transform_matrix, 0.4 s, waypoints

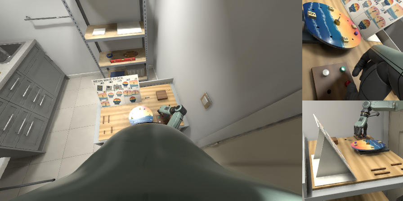R 500 -134 43, 1 0 -100, 64 76 0, 9, tips 22 36 129, 24 76 131, 8 53 89, -13 49 79. Base. Camera 99 -3 968, 53 -2 -85, -4 -100 0
matrix: -0.765 0.644 0.005 0.500 0.644 0.765 -0.004 -0.134 -0.007 0.000 -1.000 0.043; gripper: 0.009; thumb: 0.022 0.036 0.129; index: 0.024 0.076 0.131; middle: 0.008 0.053 0.089; ring: -0.013 0.049 0.079
base: 0.000 0.000 0.000

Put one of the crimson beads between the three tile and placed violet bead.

matrix: -0.764 0.645 0.006 0.500 0.645 0.764 -0.005 -0.134 -0.008 0.000 -1.000 0.020; gripper: 0.010; thumb: 0.022 0.037 0.129; index: 0.023 0.075 0.131
base: 0.000 0.000 -0.001
